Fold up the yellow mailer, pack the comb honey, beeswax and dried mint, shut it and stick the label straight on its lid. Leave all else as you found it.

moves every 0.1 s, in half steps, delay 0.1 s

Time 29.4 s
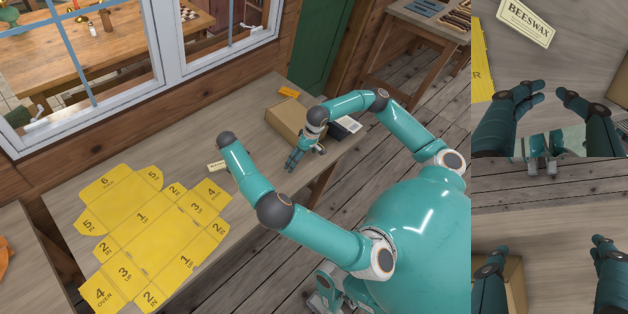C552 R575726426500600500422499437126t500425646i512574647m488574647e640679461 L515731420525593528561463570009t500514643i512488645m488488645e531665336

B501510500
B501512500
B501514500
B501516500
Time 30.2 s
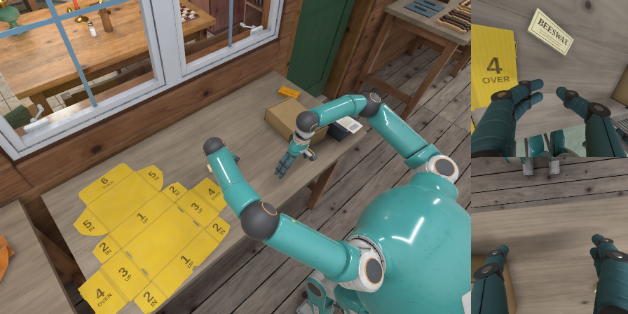C552 R563726418500600500422499437126t500425646i512574647m488574647e629679454 L504731412525593528561463570019t500519645i512483647m488483647e519665328

B501526500
B501528500
B501529500
B501531500
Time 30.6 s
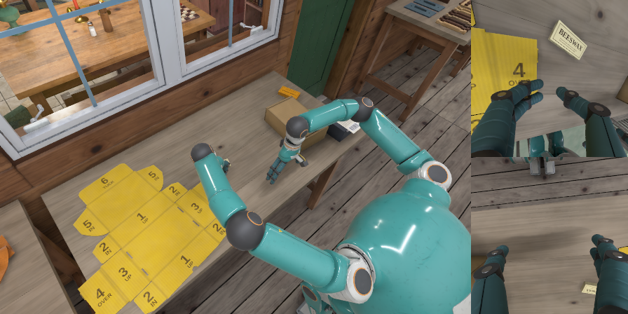C552 R554726411500600500422499437126t500425646i512574647m488574647e619679446 L494731405525593528561463570019t500519645i512483647m488483647e510665321

B502532499
B502534499
B502535500
B502536500
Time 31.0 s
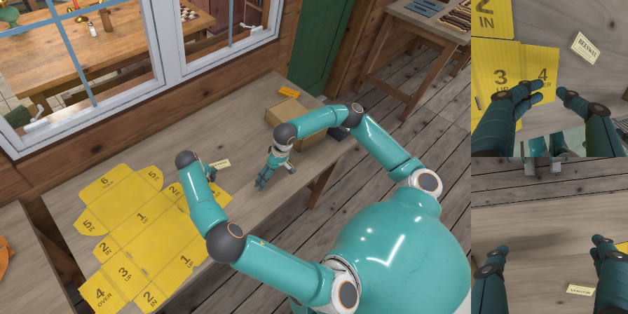C552 R542726403500600500422499438126t500425646i512574647m488574647e607679438 L483731397525593528561463570019t500519645i512483647m488483647e498665313

B502537500
B501538499
B501538499
B502539500
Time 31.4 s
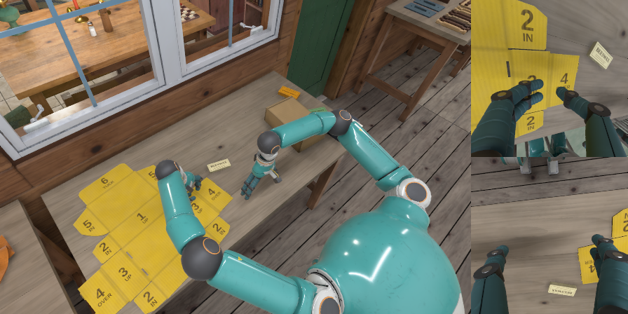C552 R529726393500600500422500438126t500425646i512574647m488574647e594679428 L469731387525593528561463570019t500519645i512483647m488483647e485665303

B502540500
B502540500
B502540499
B502540499
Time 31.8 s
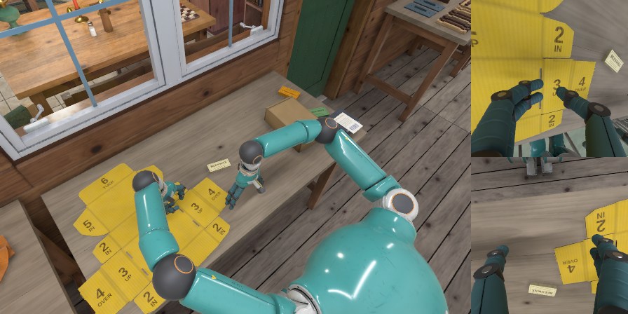C552 R515726383500600500422500438126t500425646i512574647m488574647e580679418 L455731377525593528561463570019t500519645i512482647m488482647e470665293

B502541500
B502541500
B502540500
B502540499
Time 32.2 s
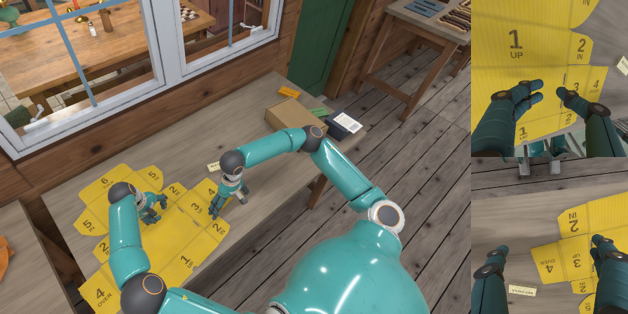C552 R500726373500600500422500438126t500425646i512574647m488574647e566679408 L441731367525593528561463570019t500519645i512482647m488482647e456665283

B502539499
B502538500
B502538500
B502537500
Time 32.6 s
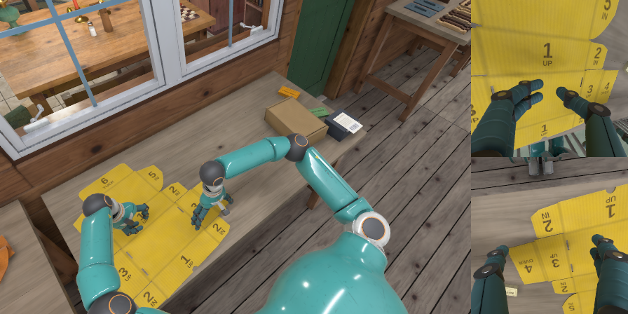C552 R487726363500600500422499438126t500425646i512574647m488574647e552679398 L427731357525593528561463570019t500519645i512482647m488482647e442665273

B501536499
B501535500
B502534500
B502532500
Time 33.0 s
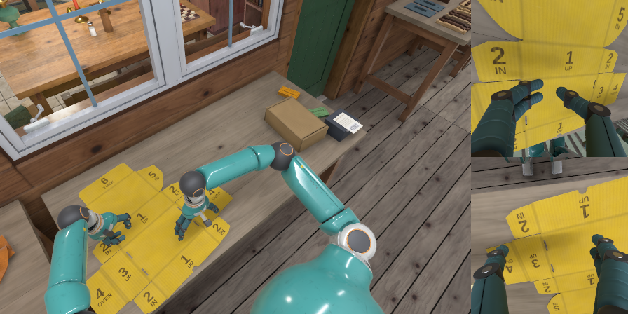C552 R474726354500600500422500438126t500425646i512574647m488574647e540679389 L415731348525593528562463569019t500519645i512482647m488482647e430665265

B501530499
B501529499
B501527500
B501526500
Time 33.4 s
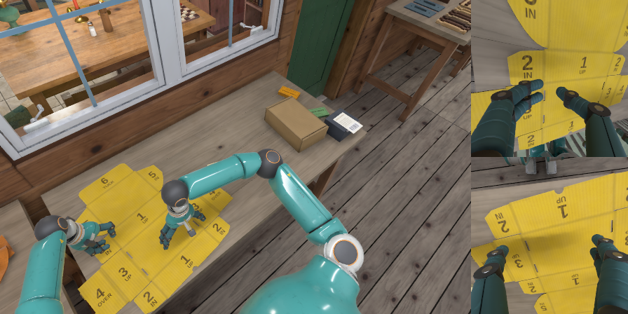C552 R464726347500600500421500438126t500425646i512574647m488574647e530679382 L405731341525593528562463569019t500519645i512482647m488482647e419665257

B501524500
B502522500
B501520500
B501518500
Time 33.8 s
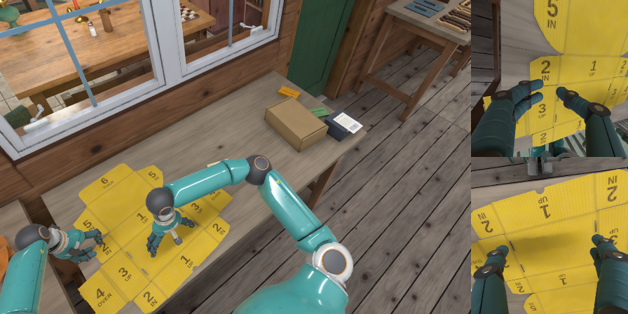C552 R456726341500600500421500438126t500425646i512574647m488574647e522679376 L396731336525593528562463569019t500519645i512482647m488482647e411665252

B501516500
B501514500
B500512499
B500509499
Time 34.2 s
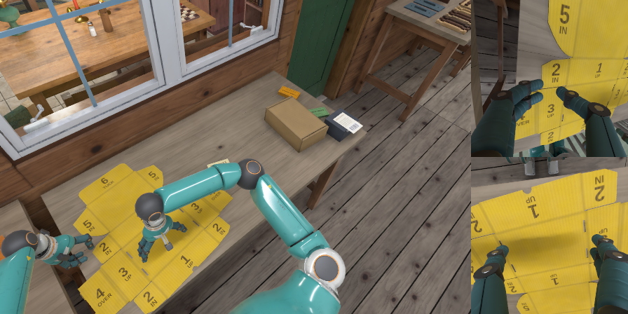C552 R451726338500600500421500438126t500425646i512574647m488574647e517679373 L391731332525593528562463569019t500519645i512482647m488482647e406665248

B500507500
B500505500
hold
hold
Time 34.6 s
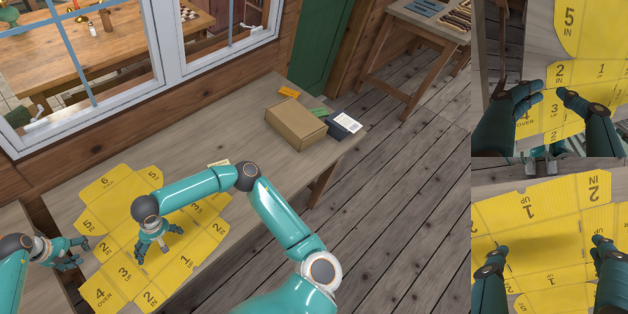C552 R449726336500600500421500438126t500425646i512574647m488574647e515679371 L390731331525593528562463569019t500519645i512482647m488482647e404665247

hold
hold
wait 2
R499500502
R497502507501498503500
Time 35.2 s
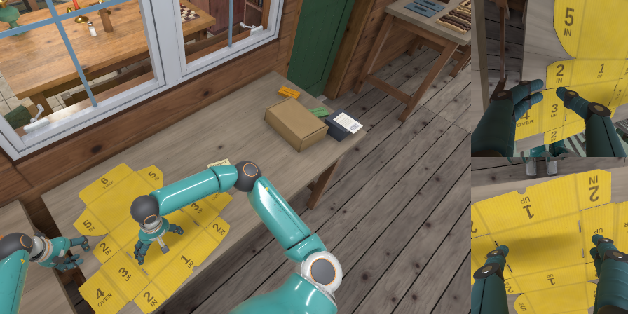C552 R449726337500600500421499438126t500425646i512574647m488574647e515679372 L390731331525593528562463569019t500519645i512482647m488482647e404665247

R491506514504494506500
R485508522507490510500
R481510531510488511500e512498508
R478510538513484515500e515494509
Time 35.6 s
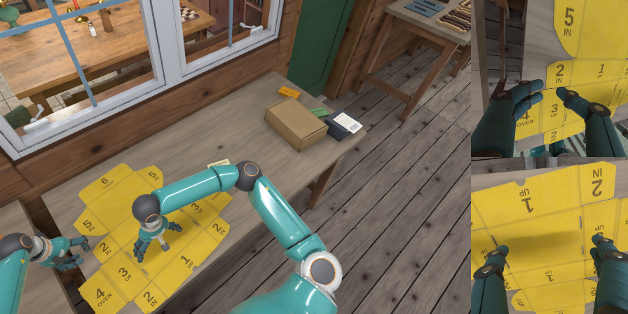C552 R447728340494600503425498434126t500425646i512574647m488574647e517680373 L390731331525593528562463569019t500519645i512482647m488482647e404665247

R474510545517480517500e517494510
R472510555520476518500e520500514
R468508564524472520500e522500515
R464506572529468523500e527500517
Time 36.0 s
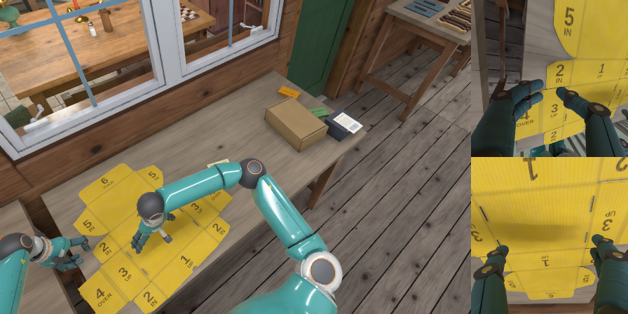C552 R441730351480597514436498423126t500425646i512574647m488574647e521679375 L390731331525593528562463569019t500519645i512482647m488482647e404665247

R463504575534462522500e529502518
R463498580538458522500e531502519
R461492583544452523500e536504521
R459484578548450525500e539502520
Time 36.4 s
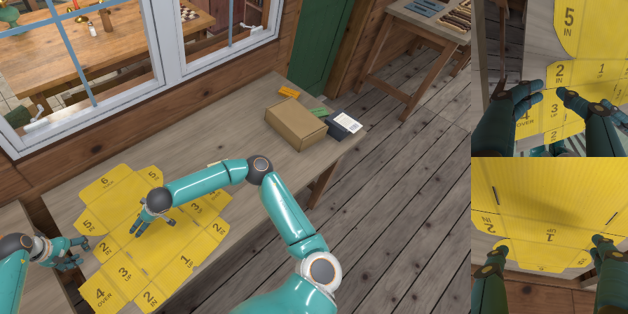C552 R432730369459586530461513409126t500425646i512574647m488574647e527680379 L390731331525593528562463569019t500519645i512482647m488482647e405665247

R458476571552448526500
R455466558553446527500
R457460544551448528500
R460456528544450529500
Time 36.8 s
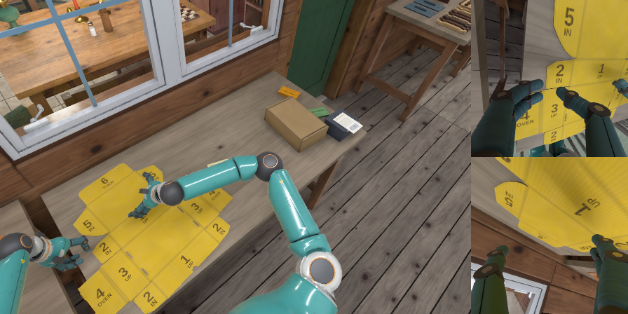C552 R422723383431562537492544411126t500425646i512574647m488574647e535682383 L390731331525593528562463569019t500519645i512482647m488482647e404665247

R464452510538452533500
R469448496534454536500e531516514
R476448484530454534500e528516511 Le499502502
R485448475525454532500e528522511
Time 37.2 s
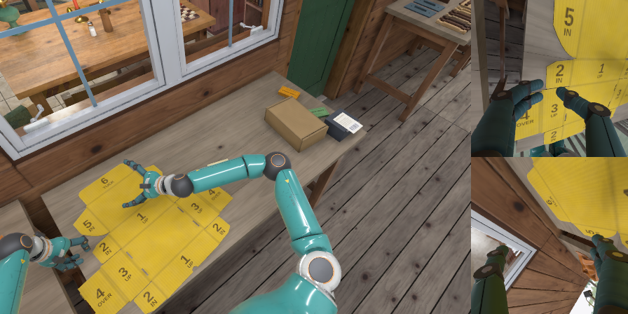C552 R414712385408533522507568427126t500425646i512574647m488574647e542685386 L390731331525593528562463569019t500519645i512482647m488482647e404666247

R496450467522452533500e522526510
R504454462520452532500
R512460455519452526500
R519464454518452524500
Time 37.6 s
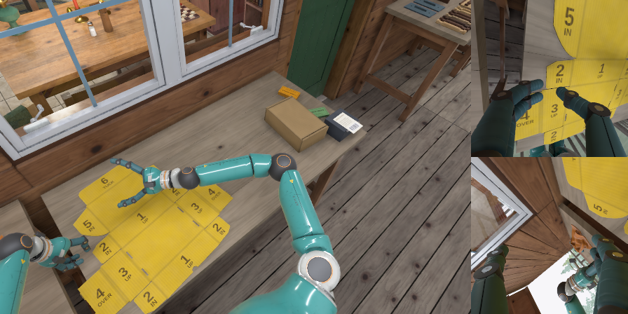C552 R414701377401510492513582444126t500425646i512574647m488574647e547690388 L390731331525593528562463569019t500519645i512482647m488482647e404666247

R527472453517452519500e509526504
R533482454517452515500e507528503
R537494458516454508500e499524502
R538506465517456501500e497524501
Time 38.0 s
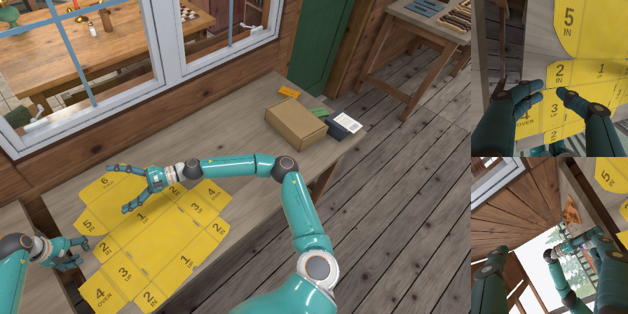C552 R420695366409501459519590461126t500425646i512574647m488574647e548695389 L390731331525593528562463569019t500519645i512482647m488482647e404665247

R541516475518460495500e491520500
R542526486521464488500e489516499
R541534502525468485500e490512498
R539548516529472480500e488508497
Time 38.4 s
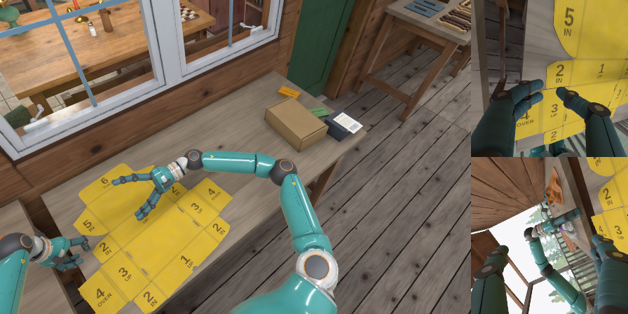C552 R429699361424514436532593482126t500425646i512574647m488574647e547699389 L390731331525593528562463569019t500519645i512482647m488482647e404665247

R537552529534478479500e486502498
R537556544540482477500e484496497
R537554557543484478500e486486496
R539552567548484478500e485482495
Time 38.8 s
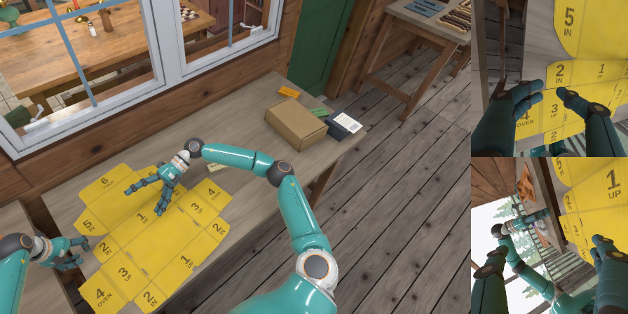C552 R438712369439543433548587512126t500425646i512574647m488574647e544698388 L390731331525593528562463569019t500519645i512482647m488482647e404665247

R540546574548486478500e487480494
R540536579545488479500e487476494
R543526578542488480500e485474495
R545520574540488481500e491474496
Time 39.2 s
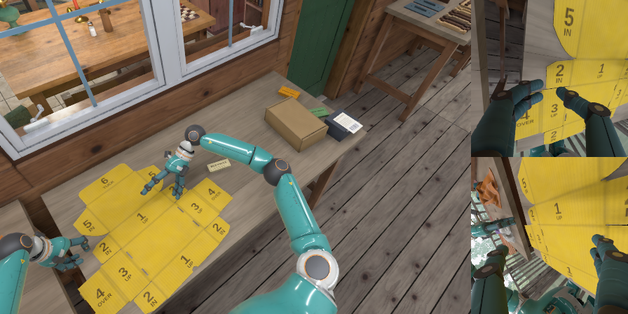C552 R447722385454572448557569544126t500425646i512574647m488574647e541694387 L390731331525593528562463569019t500519645i512482647m488482647e404666247

R541510568534488483500e492476494
R538504560527490484500e490480493
R534498549525492485500e494480495
R530496540519494487500e494484495
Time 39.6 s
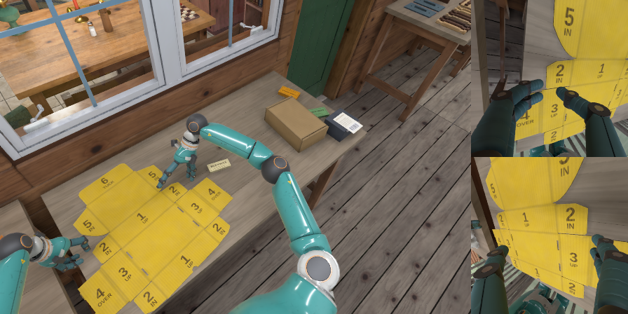C552 R456724399467587463560549563126t500425646i512574647m488574647e540689386 L390731331525593528562463569019t500519645i512482647m488482647e404665247

R527498532514496489500
R517494521510498493500
R511502514506498496500
hold
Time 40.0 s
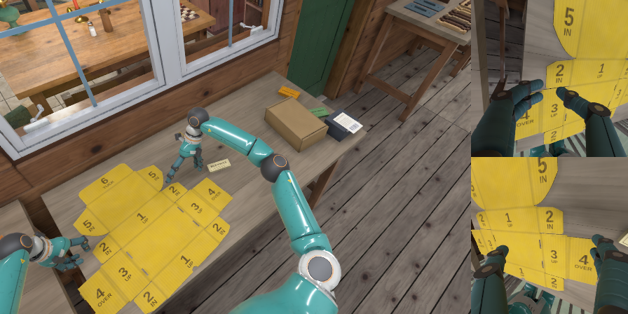C552 R461724406475592471561538569126t500425646i512574647m488574647e539687386 L390731331525593528562463569019t500519645i512482647m488482647e404665247

hold
hold
R498506499t500507500i500493500m500493500 L517488501
R497512501t500512500i500488500m500488500 L537476502
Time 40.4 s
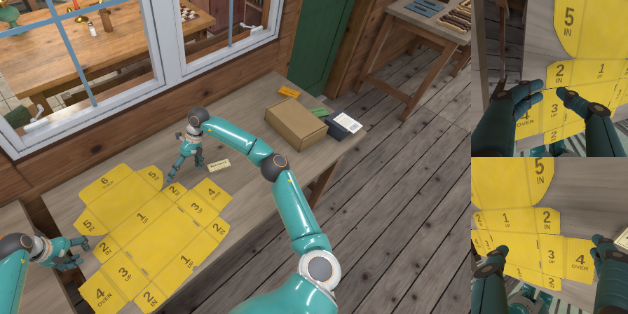C552 R461724406475593472561538570126t500426646i512572647m488572647e539687386 L391730331525593528562463569019t500519645i512482647m488482647e405664247

R496520505501500498500t500511500i500489500m500489500 L556462502
R493524506t500509499i500490499m500490499 L570452502
R491528505t500507500i500489500m500489500 L579446502500498500500
R493528506t500506500i500489500m500489500 L579448502
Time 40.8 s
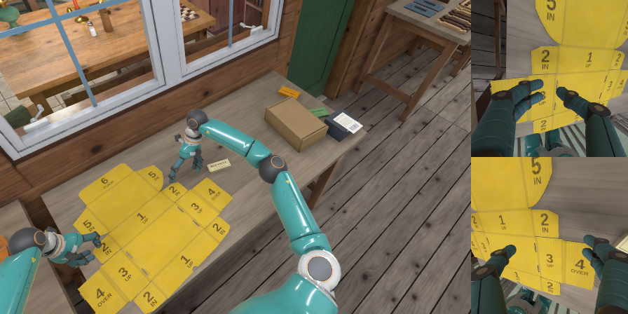C552 R460729407476593472561537570101t500440646i512557647m488557647e537689385 L405721331524593528561463570019t500519645i512482647m488482647e407658242

R496522505t500506500i500488500m500488500 L565458502e512484488
R496516503t500506500i500489500m500489500 L545470503501500498500
Rt500507500i500489500m500489500 L522484501
Rt500508500i500488500m500488500
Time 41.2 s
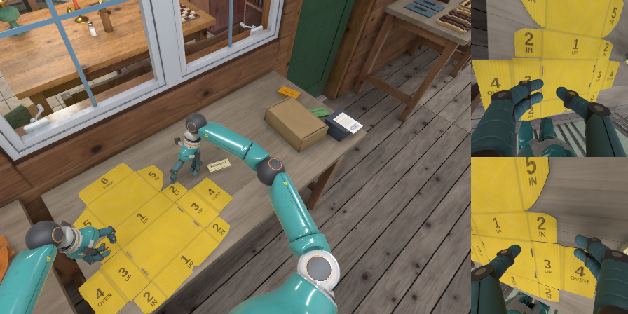C552 R459733408476593472561537570080t500447646i512544647m488544647e536692385 L416714331524593528561463570019t500519645i512482647m488482647e409655240

Rt500509500i500488500m500488500
Rt500509500i500488500m500488500 L500500500
Rt500509500i500488500m500488500
Rt500509500i500488500m500488500
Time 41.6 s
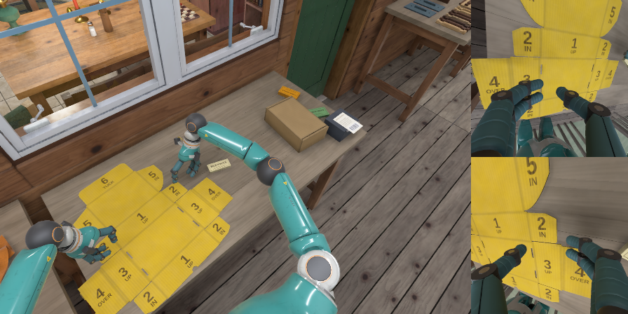C552 R459733408476593472561537570056t500457646i512531647m488531647e536691385 L416714331525593528561462570019t500519645i512482647m488482647e409655240

Rt500511500i500487500m500487500 L496498498
Rt500512500i500494500m500494500 L492494494500498500500
Rt500512500i500494500m500494500 L485490489501494503500
Rt500513500 L479486484501492503500
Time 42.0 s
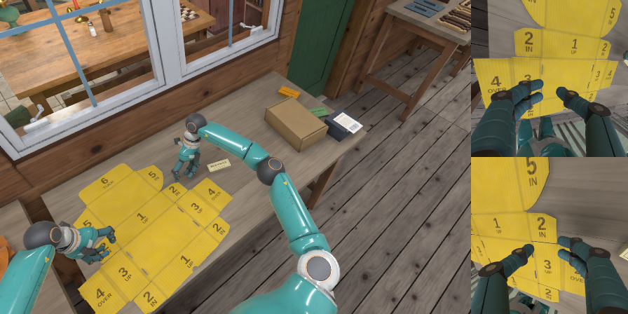C552 R459733408476593472561537570033t500470646i512520647m488520647e536691385 L414713330523593529560463571019t500519645i512482647m488482647e409655239

Rt500504499i500496499m500496499 L474482479502490501500e502492477
Rt500513495i500489496m500489496 L472478476502488501500e505490471
Rt500503499i500498499m500498499 L470476470502488501500e503494466
Rt500511497i500494498m500494498 L465476466502486501500e500500462
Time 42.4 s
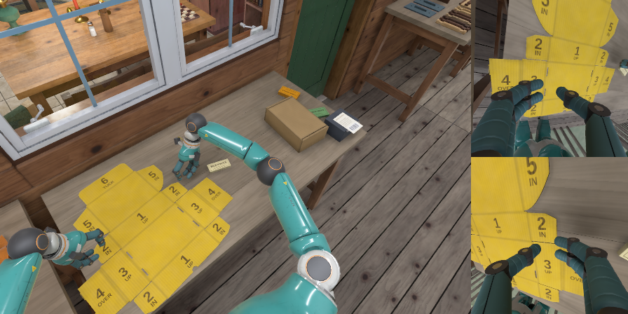C552 R459733408476593472561537570013t500482643i512512645m488512645e536691385 L408708325520592532554462575019t500519645i512482647m488482647e410653233

Rt500498502i500506502m500506502 L461474460503484499500e500500458
Rt500501500i500501500m500501500 L460474457504482497500e500502453
Rt500496502i500505502m500505502 L462476454504482497500e499506451
Ri500503501m500503501 L463480452504482495500e499512451
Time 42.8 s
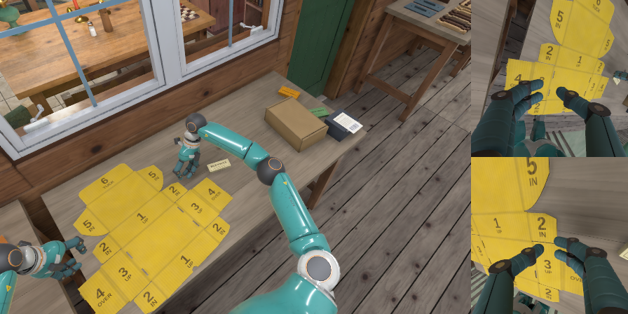C552 R459733408476593472561537570015t500483644i512515646m488515646e536691385 L399702316517591537544459580019t500519645i512482647m488482647e409654222

L466482451503480493500e497518450
L468486450504482491500e494522451
L472492451505484489500e493526453
L477498456504484486500e491532458
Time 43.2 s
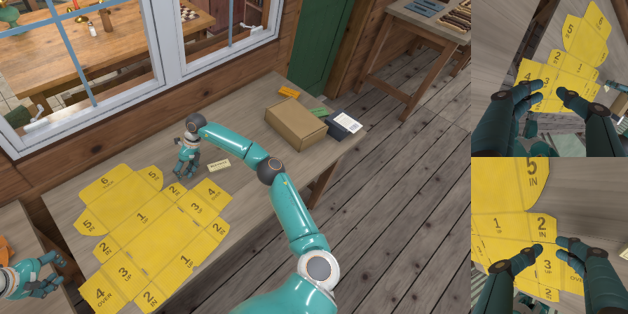C552 R459733408475593472561537570019t500481645i512517647m488517646e536691385 L392699306518588543529453583019t500519645i512482647m488482647e408659211

L481504460503484484500e489538462
L487510467504488482500e487542467
L495516473504490482500e484546473
L500518480502494481500e483548481
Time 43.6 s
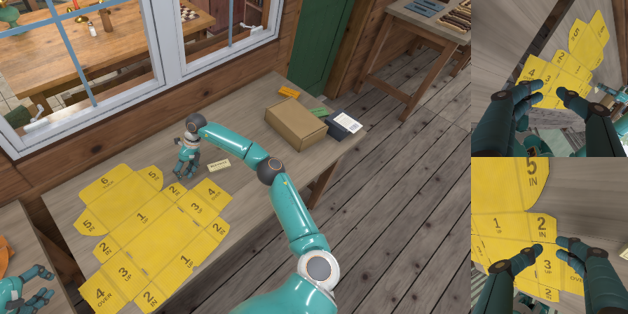C552 R459733408475593472561537570019t500481645i512518647m488518647e536691385 L389701298525584548514448584019t500519645i512482647m488482647e405669204

L509522491503498479500e480552491
L513524500501500478500e478552501
L521524508500502480500e479548508
L529522514498506481500e477546516
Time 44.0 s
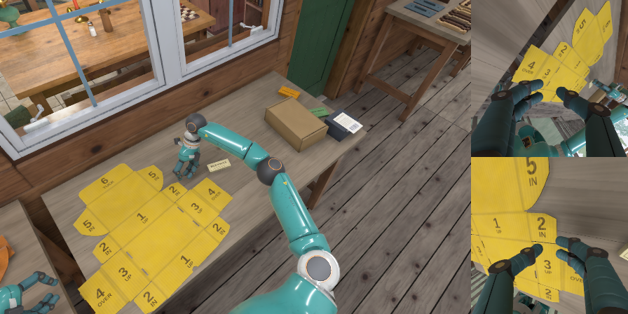C552 R459733408476593472561537570019t500481645i512518647m488518647e536692385 L392706298537579549506445584019t500519645i512482647m488482647e400680203

L534520522497508483500e475546526
L528522529498512490500e475542535
L517524534500516500500e477538540
L510524540500518509500e479532545
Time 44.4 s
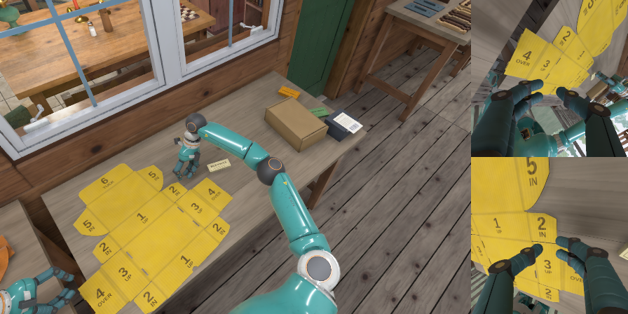C552 R459733408476593472561537570019t500481645i512518647m488518647e536691385 L398710303547577544509446584019t500519645i512482647m488482647e395689211

L510520544500518513500e482524549
L513516548501518516500e485516555
L516512550501518516500e488510554
Re502500501 L517508548500518518500e489504557
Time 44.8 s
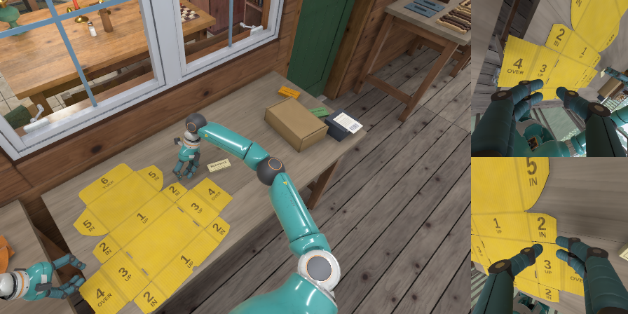C552 R459733408476593472561537570019t500481645i512518647m488518647e536692385 L401714313544581538527448581019t500519645i512482647m488482647e391693223

L518502546500518518500e491498553
R500502500 L520502542499518517500e492494554
L519498540499516517500e497488549
Re500502500 L518498537499514517500e499488544
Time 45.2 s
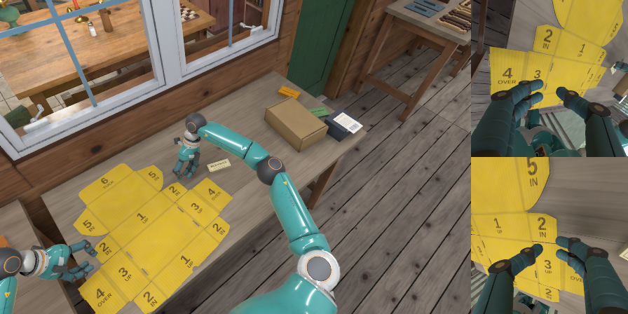C552 R459733408476593472561537570019t500481645i512518647m488518647e536691385 L405715322537587532544453577019t500519645i512482647m488482647e390692234

L517494534500514518500e500488542
Re500502500 L515494529499512515500e501486536
L513492524500510513500e503486530
L512496521500508513500e503488526
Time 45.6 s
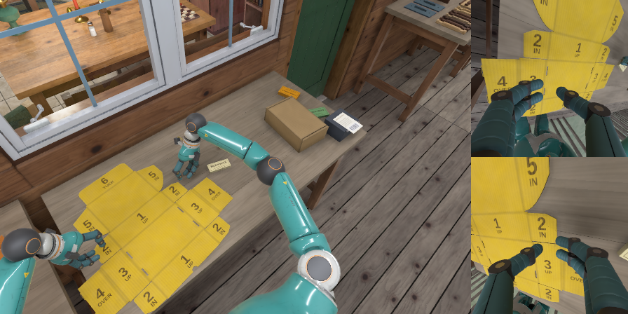C552 R459733408476593472561537570019t500481645i512518647m488518647e536691385 L408713329529591529556459572019t500519645i512482647m488482647e391689243

L509496518499506511500e503490521
L507494512499504506500e503490512
L504496506500504504500
L503498504
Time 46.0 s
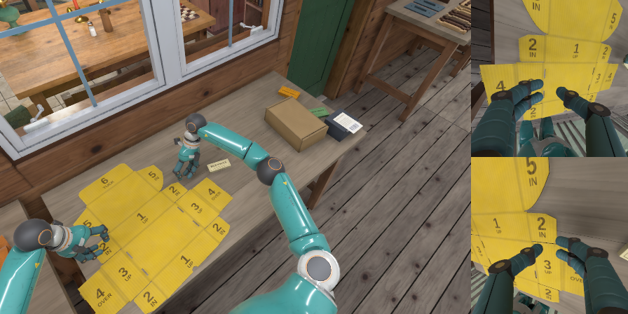C552 R459733408476593472561537570019t500481645i512518647m488518647e536691385 L409713332525593528561462570019t500519645i512482647m488482647e391687246

hold
hold
L485518499
L469536501
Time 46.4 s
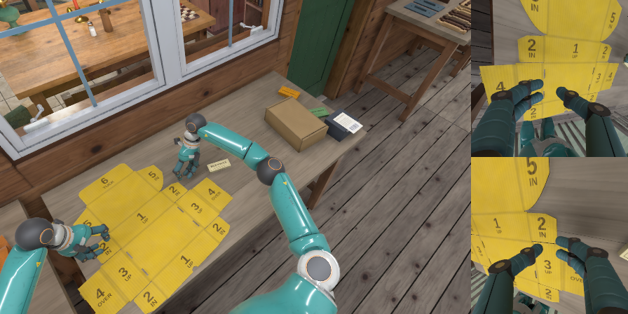C552 R459733408476593472561537570019t500481645i512518647m488518647e536691385 L409714332525593528561462570019t500519645i512482647m488482647e391687246

L450558499
R500502500 L439574498
R498512499 L442582501
R497526496 L450584503
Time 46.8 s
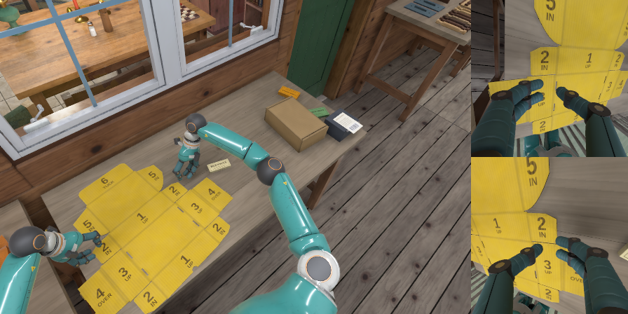C552 R459734408475593472561537570019t500481645i512518647m488518647e536692385 L397729332525593528561462570019t500519645i512482647m488482647e390693244

R496544494 L471578504
R496552494 L491566505
R496546494 L503548504
R498530495 L504532502
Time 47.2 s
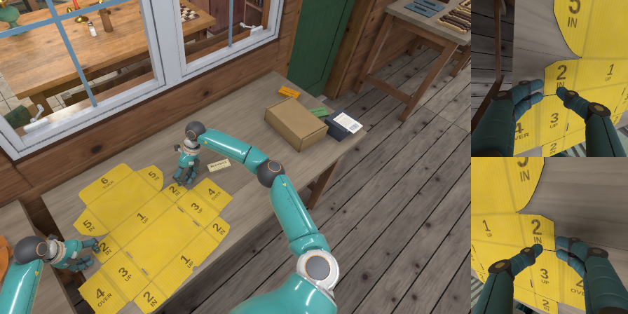C552 R458743407476593472561537570019t500481645i512518647m488518647e537697386 L393743333525593528561462570019t500519645i512482647m488482647e390699244

R499514497 L502514501
L500504500
R500502500
hold
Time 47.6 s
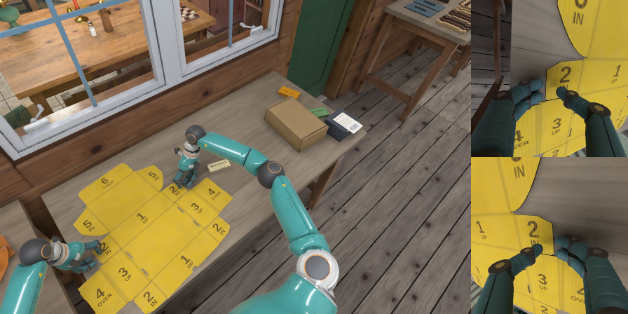C552 R458745406476593472561537570019t500481645i512518647m488518647e537698386 L394745333525593528561462570019t500519645i512482647m488482647e390700243

L500500500
R500504500 L500504500
R500508500 L500510500
R500512500 L500512500
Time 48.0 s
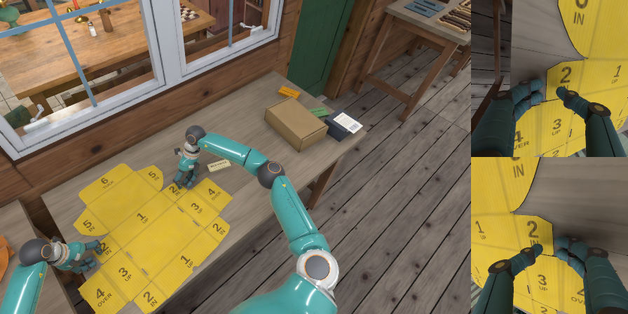C552 R458746406475593472561537570019t500481645i512517646m488517646e538698386 L394746333525593528561462570019t500519645i512483647m488483647e390700243

R498512499 L502512501
R500500500 L502500501
Ri500502501 L501498503
Rm500502501 Li500498501m500498501
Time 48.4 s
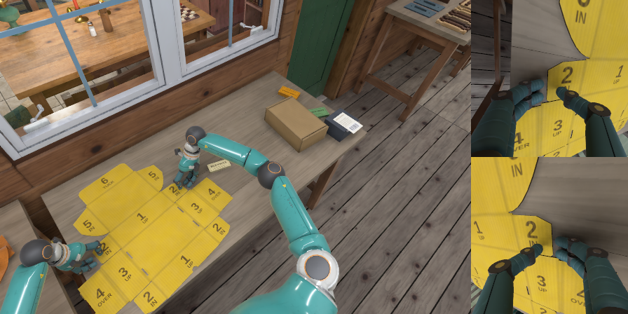C552 R458746406476593472561537570019t500481645i512517646m488517646e538698386 L394746333525593528561462570019t500519645i512483646m488483646e390701243

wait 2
Li500498500m500499500
R498500499
R496500498 L503500504
R495500497i500502500 L503498504499500502500
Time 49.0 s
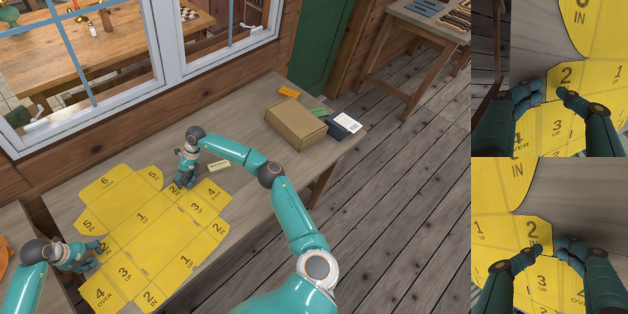C552 R458746406476593472561537570020t500481645i512518647m488518647e537698386 L394746334525593528561462570020t500519645i512482647m488482647e390701244

hold
Li500501500
hold
Ri500499500
R498500499m500501500 L501502503
R495500496 L506502507
R493500492 L507500508
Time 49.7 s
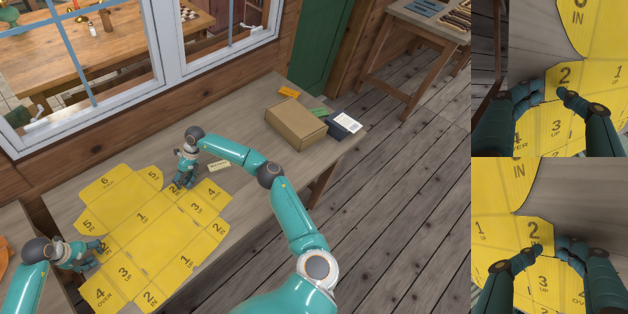C552 R457746406476593472561537570020t500481645i512518646m488518647e537698386 L394746334524593528561463570020t500519645i512482647m488482647e390701245

R492500489 L507500508
R491500491 L507500508
R493500492 L507500510
R492502489497500501500m500499500 L508500511m500501500
